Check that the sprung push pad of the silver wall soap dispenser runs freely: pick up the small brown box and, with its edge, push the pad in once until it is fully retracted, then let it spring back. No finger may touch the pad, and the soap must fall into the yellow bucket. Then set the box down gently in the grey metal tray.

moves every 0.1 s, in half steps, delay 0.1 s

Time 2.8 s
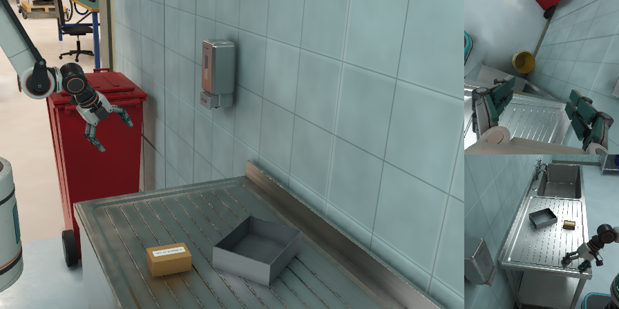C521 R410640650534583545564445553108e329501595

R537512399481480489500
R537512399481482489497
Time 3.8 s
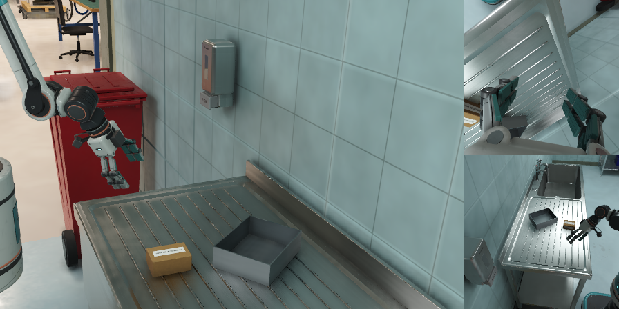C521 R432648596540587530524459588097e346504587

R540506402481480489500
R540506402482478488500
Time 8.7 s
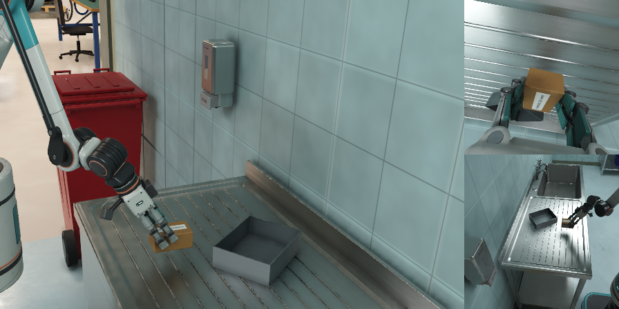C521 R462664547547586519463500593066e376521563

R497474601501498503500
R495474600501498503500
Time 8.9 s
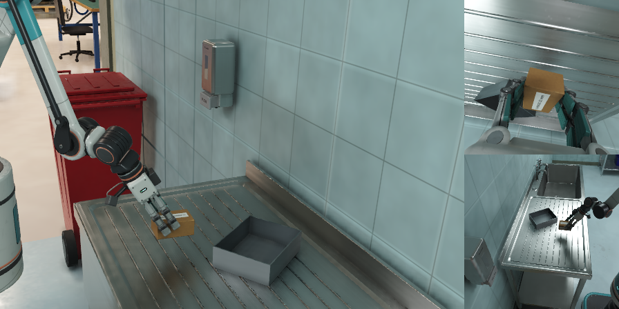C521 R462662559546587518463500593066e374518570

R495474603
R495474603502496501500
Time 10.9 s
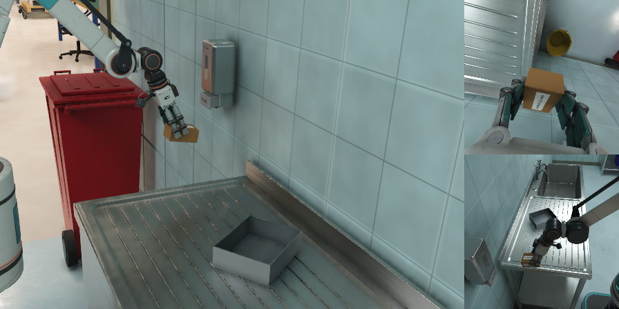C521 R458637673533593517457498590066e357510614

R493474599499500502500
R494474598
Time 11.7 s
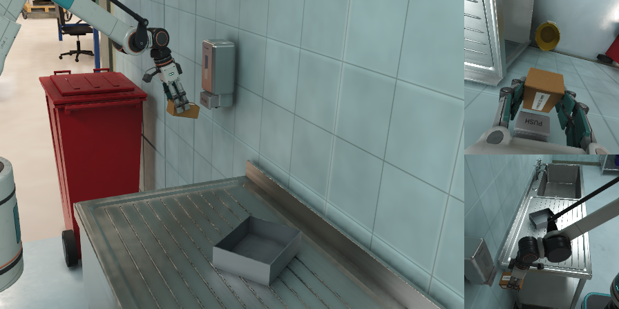C521 R457628713530594514457500590066e360517630

R500494500
hold
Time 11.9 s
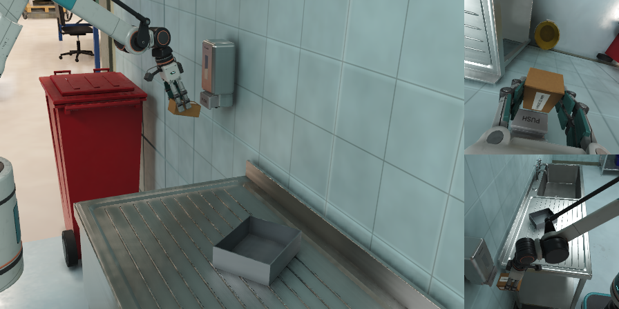C521 R458628714530594515457500590066e361517631

hold
hold
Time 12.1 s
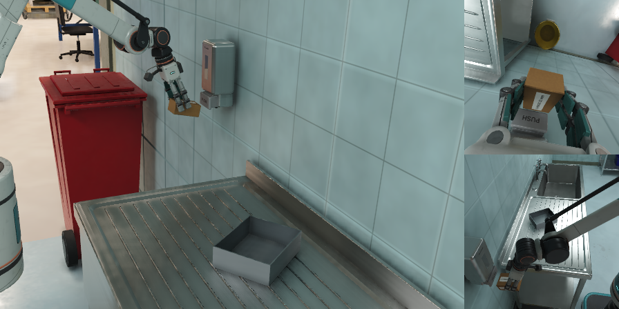C521 R457628714531594515457500590066e360517630

hold
R501496496
R500496493
R500496493
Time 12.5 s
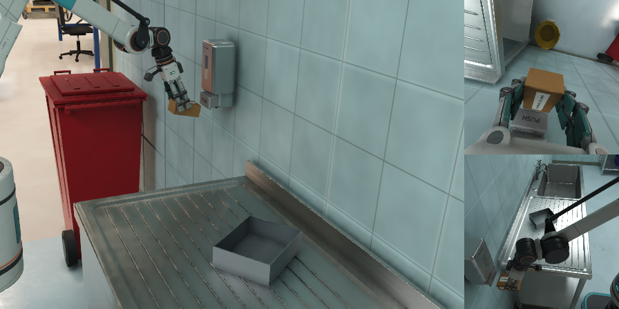C521 R458628714531594515457500590066e360517630

hold
hold
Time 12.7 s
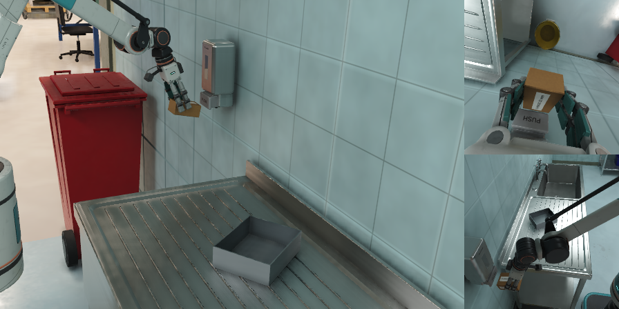C521 R458628714531594515457500590066e360517630

R511494498
R522492496
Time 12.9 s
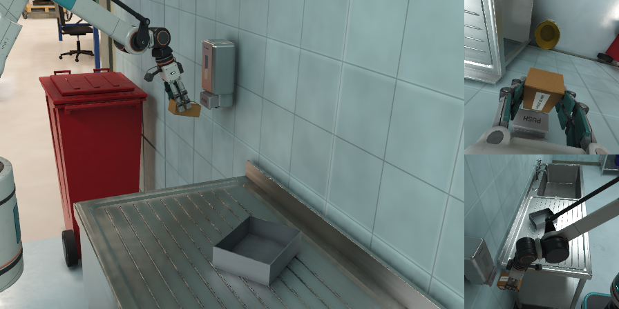C521 R458628714531594515457500590066e361517630

R526494501
R523496506
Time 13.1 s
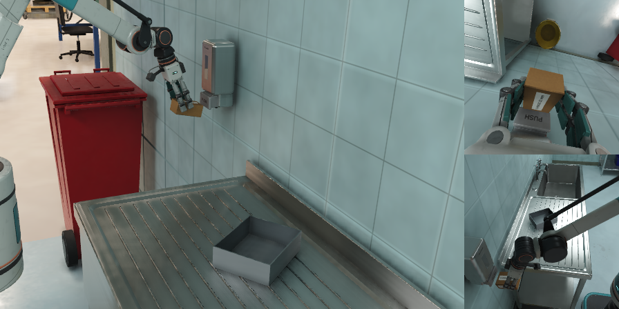C521 R460628714531594515457500590066e362518631

R522496507
R522494507
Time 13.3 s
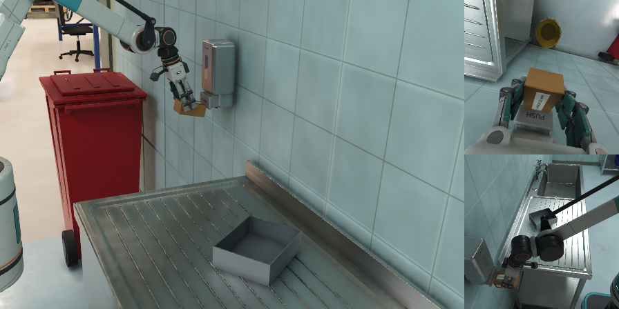C521 R463628715531594515457500590066e364519632

R522494507
R523496508
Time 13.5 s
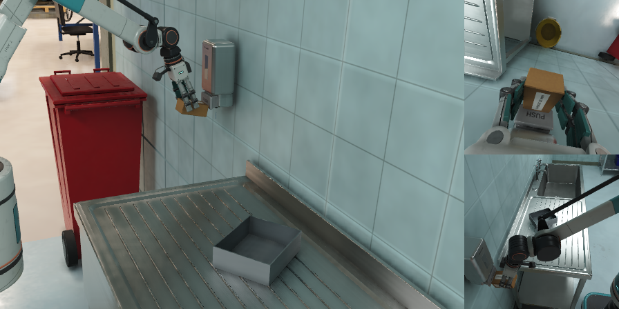C521 R465627716530594514457500590066e365521633

R523496508
R522496507
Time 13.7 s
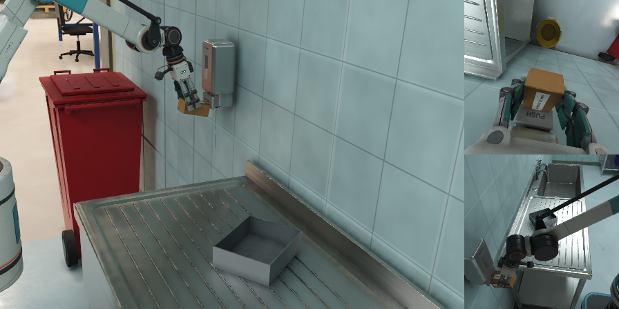C521 R466627716529595514457500590066e366522634

R522498507
hold
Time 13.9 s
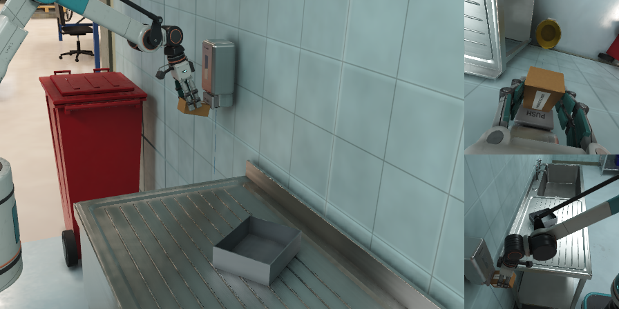C521 R467627717529595513457500590067e367523634

hold
hold
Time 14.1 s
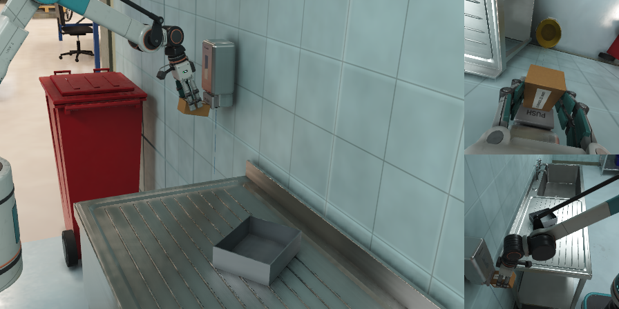C521 R468627717529595513457500590066e368523635

hold
hold
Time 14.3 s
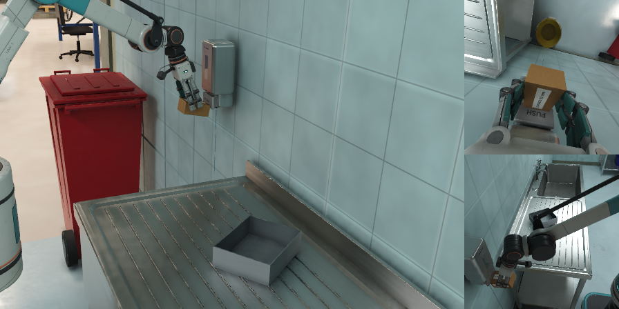C521 R468627717529595513457500590066e368523634

hold
hold
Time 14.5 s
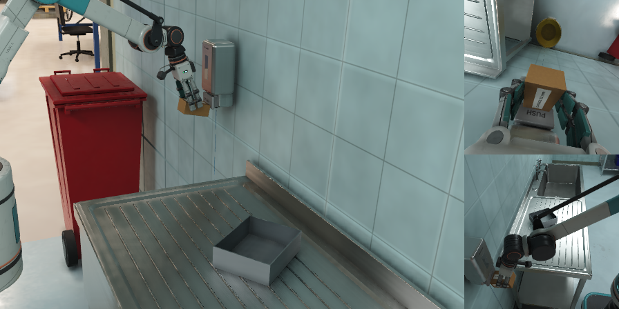C521 R468627717529595513457500590066e368523634

hold
hold
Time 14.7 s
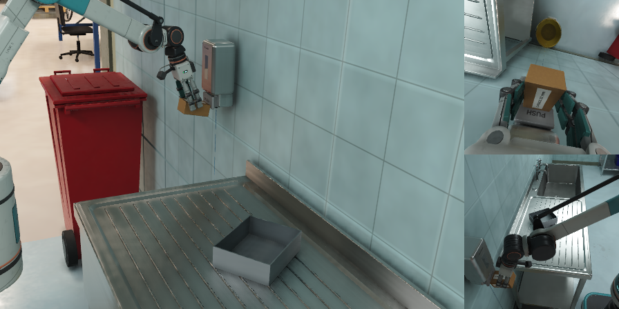C521 R468627717529595513457500590066e368523634

hold
hold
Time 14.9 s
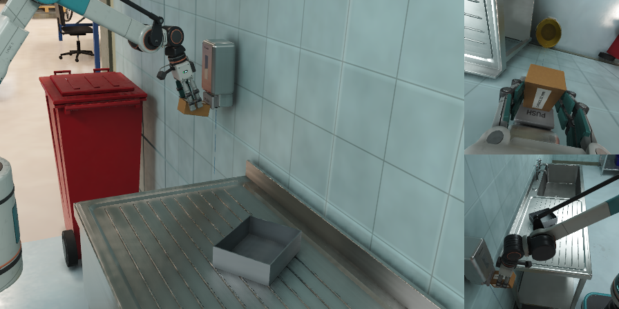C521 R468627717529595513457500590066e368523634

hold
hold
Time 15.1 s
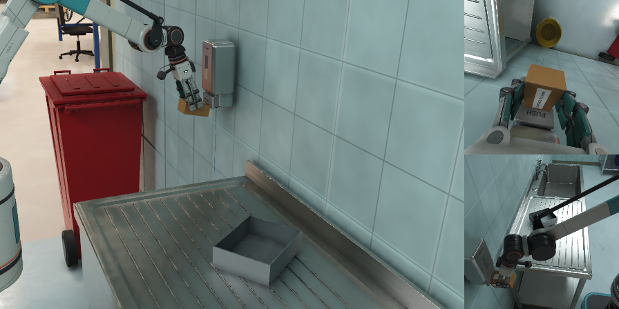C521 R468627717529595513457500590066e368523634

R493496493
R475498480
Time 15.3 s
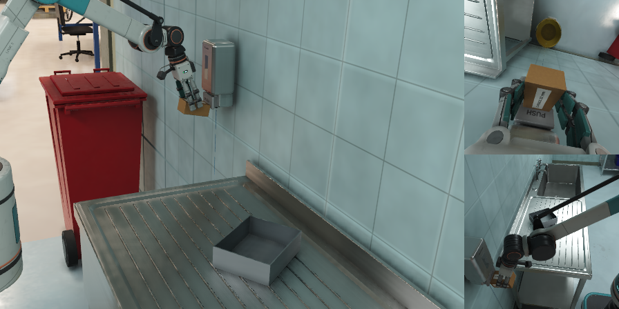C521 R468627717529595513457500590066e368523634

R461498457502502497500
R464500432501508498500
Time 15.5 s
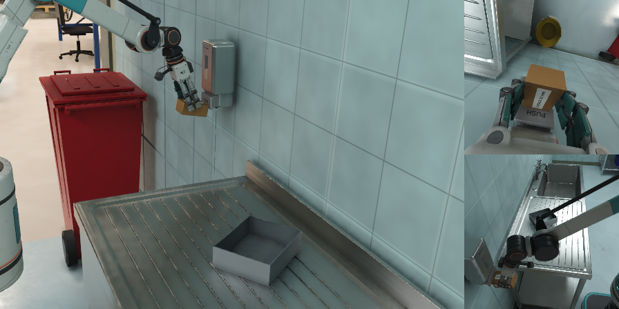C521 R465628716531594514457500590066e365521633

R486500411499514497500
R512504400499516497500
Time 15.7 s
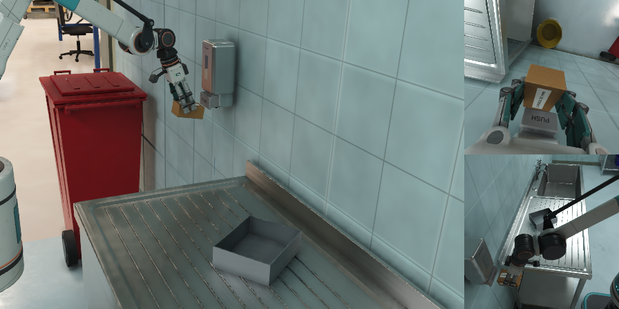C521 R462628709532594514459500591066e362517628

R530510395499518497500
R535512395498520496500
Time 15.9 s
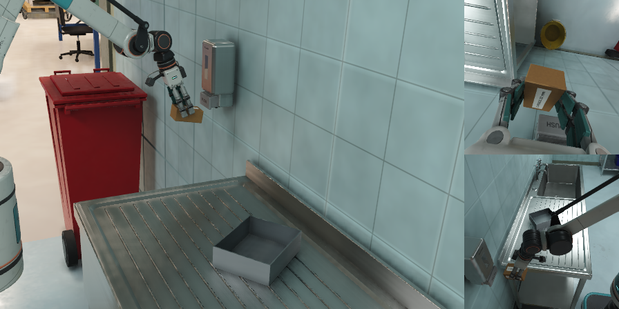C521 R463629698534593512465501594066e361515624

R536510397498518496500
R536508397498518496500
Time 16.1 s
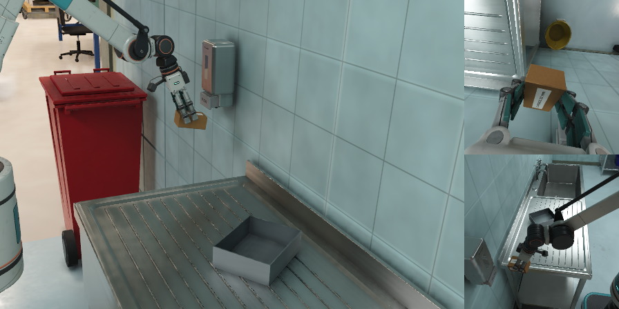C521 R467631686536593509472501596066e361514621

R538508398498518496500
R539510399499516494500
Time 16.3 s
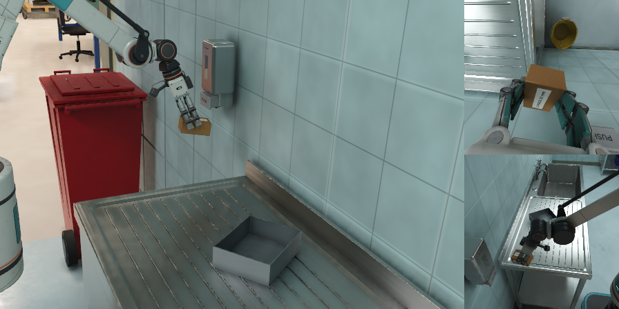C521 R471632675537593506479502598066e362513618

R541510400499516494500
R539510399499518494500
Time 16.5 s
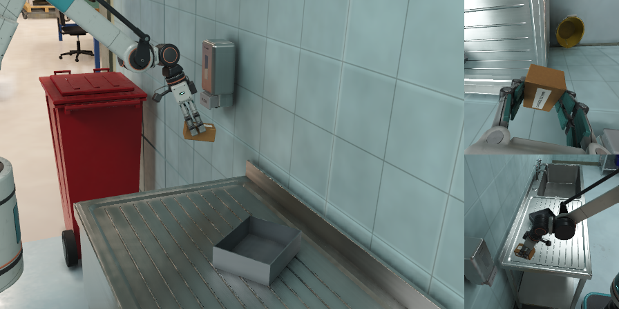C521 R476634664539592504485503599066e364513615

R539508399498518496500
R539508399499516494500
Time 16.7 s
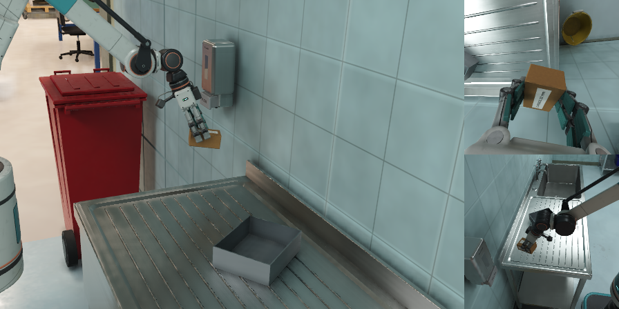C521 R481636653541591501491503600066e366514612

R539510399499516494500
R539510399501518496500
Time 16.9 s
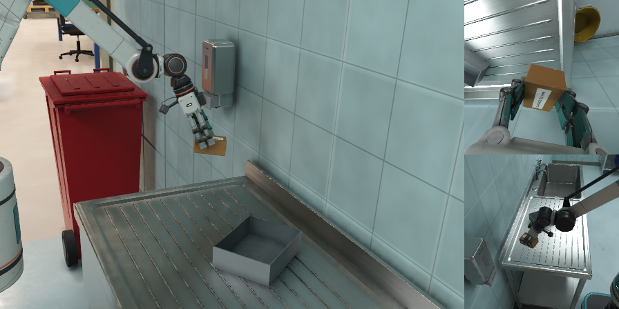C521 R486637642543590498498503600066e368514609

R537508399501518496500
R537508399499518494500
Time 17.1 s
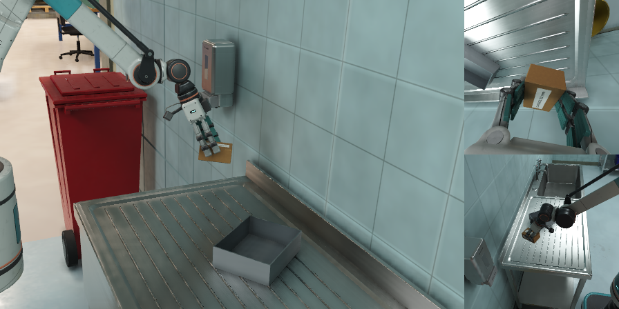C521 R490639631544590496504503600066e371515606

R537510399497518493500
R537510399498518496500
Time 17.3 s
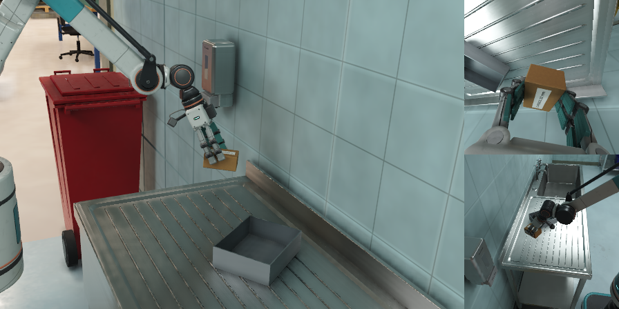C521 R495640620545589493511503599066e374517603

R535510398498516496500
R534510400499516494500
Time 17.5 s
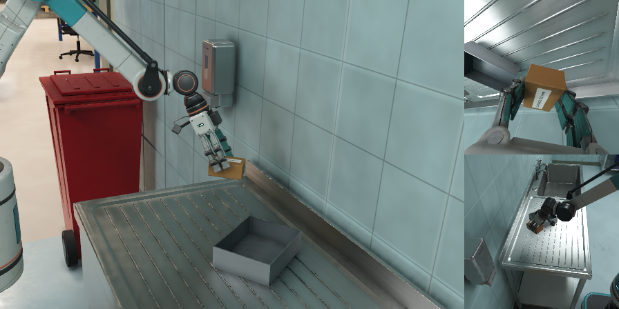C521 R499642608546588489518503598066e377518600

R536510401499516494500
R536510401498516496500
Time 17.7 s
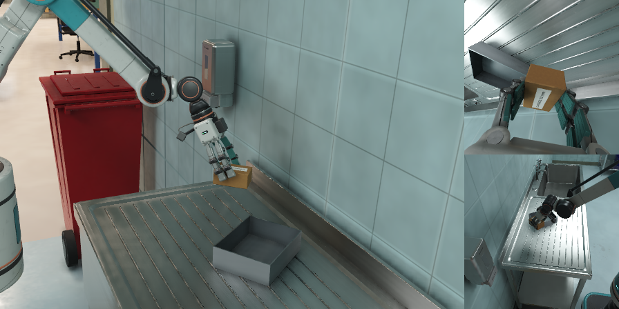C521 R504643597546587486524503597066e380520597

R536510401499518494500
R537508402499518494500
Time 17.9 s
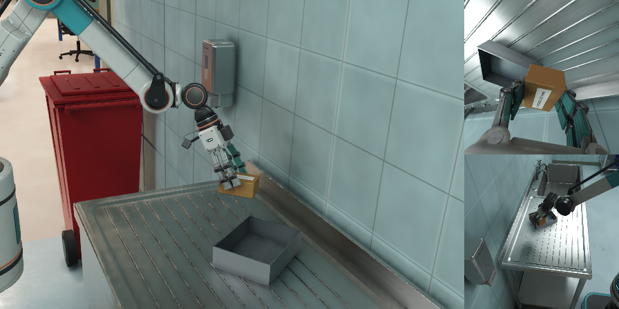C521 R508645586547587483530503595066e384523593

R537508402499518494500
R534510403501518496500
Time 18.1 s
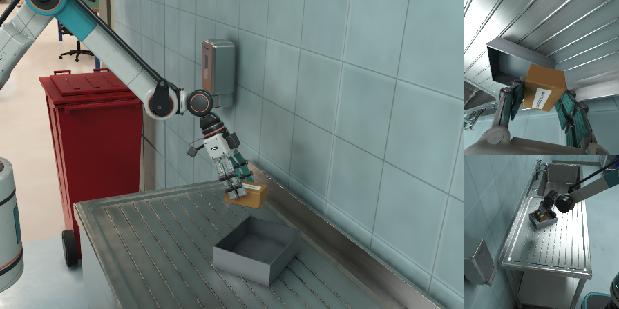C521 R513647575547586480537502593066e388526589

R528514415501516496500
R522516432501514496500
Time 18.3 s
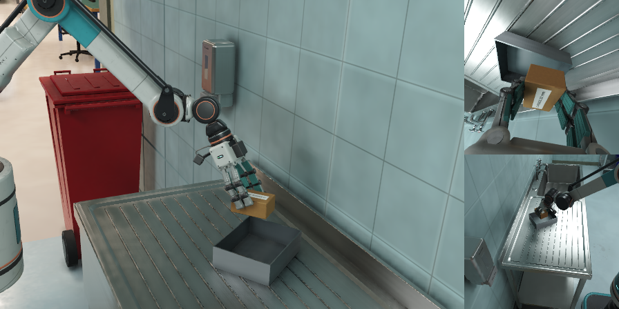C521 R517648563547585477543501590066e391529585

R511518459
R505518479499504497500
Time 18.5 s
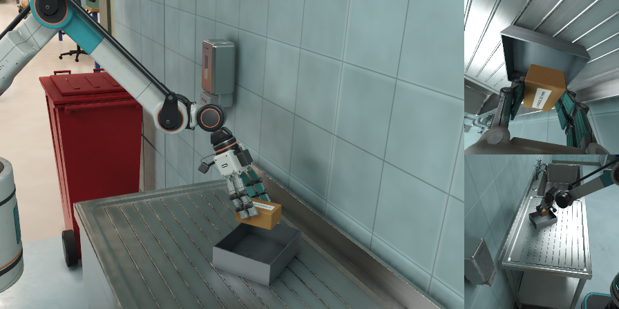C521 R520651555546585475548500588066e394532582

R499508494
hold
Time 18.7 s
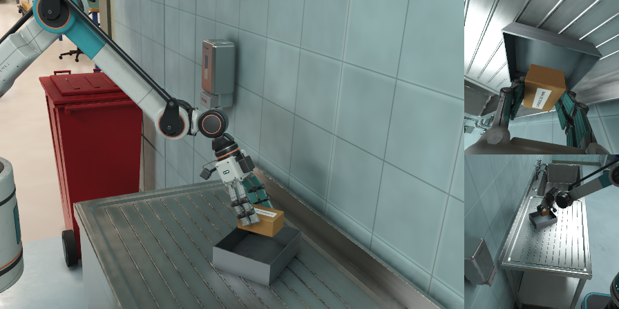C521 R521654553547585474549499587066e396534581

hold
hold
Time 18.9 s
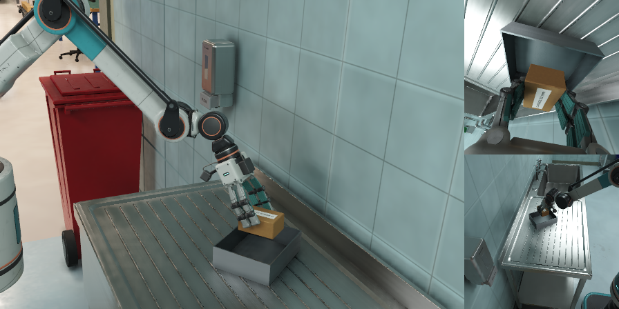C521 R521654552547584474550499587066e396535581

R499496502
hold
